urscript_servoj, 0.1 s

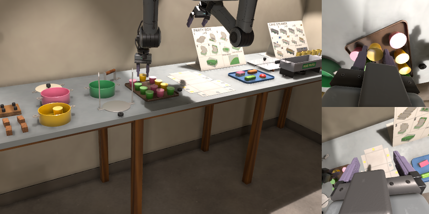R joints -4 1 -1 125 4 -86 -3, 491 -246 1138, 56 0 -83, 0 -100 0, 94. L joints 7 -4 -18 73 11 -80 -20, 447 110 866, 0 0 -100, -46 -89 0, 43. Torso joints 651. Base. Camera -1246 771 1469, 83 -39 -41, -40 -91 4
servoj([-0.0718, 0.0095, -0.0209, 2.1773, 0.0744, -1.5077, -0.0531]) # right
rq_move(0) # right
servoj([0.1227, -0.0753, -0.3196, 1.2712, 0.1952, -1.4033, -0.3478]) # left
rq_move(138) # left
set_torso([0.651])
set_base([0.000, 0.000, 0.0000])

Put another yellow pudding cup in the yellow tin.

servoj([-0.0724, 0.0105, -0.0222, 2.1776, 0.0747, -1.5073, -0.0517]) # right
servoj([0.0574, -0.0251, -0.2924, 1.4702, 0.1870, -1.5312, -0.3754]) # left
rq_move(148) # left
